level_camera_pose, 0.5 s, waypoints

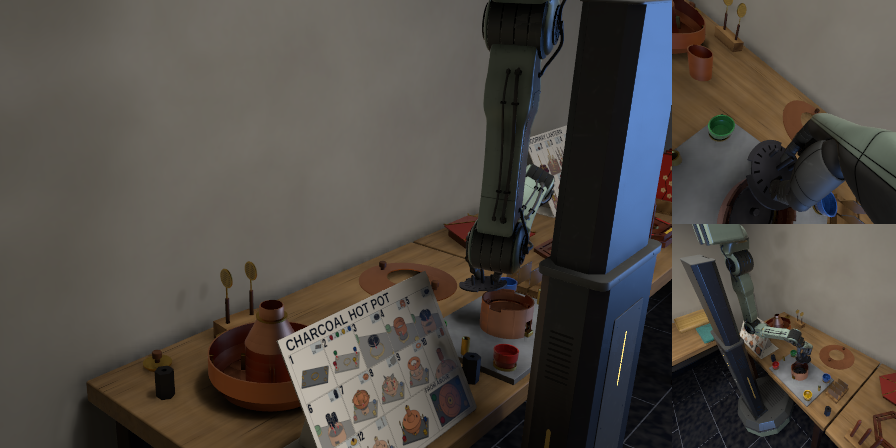R 386 722 1680, 12 99 -10, -74 15 66, 15, tips 19 33 148, 21 81 150, 8 54 76, -14 51 67. Base. Camera 872, 1 34 94, 100 -2 0
R596681670512599490426515566015t500500500i500500500m500500500r500500500 B500500500

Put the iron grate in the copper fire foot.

R611682664514598487427519566000t501515496i502486496m500499501r500499500
